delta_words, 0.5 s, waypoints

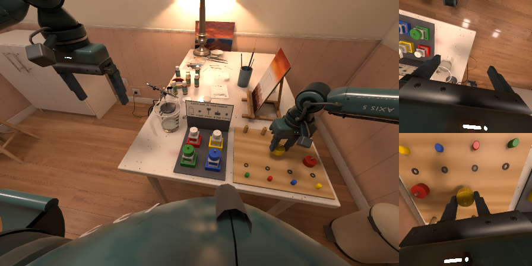R 282 421 313, 0 100 1, -100 0 0, 38. L -252 222 327, 0 100 0, -99 0 16, 110. Base. Camera 492, 0 74 67, 100 0 0

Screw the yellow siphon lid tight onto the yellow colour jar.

R left 162 up 46 away 42 ccw 31 close 4 L right 0 B500500500
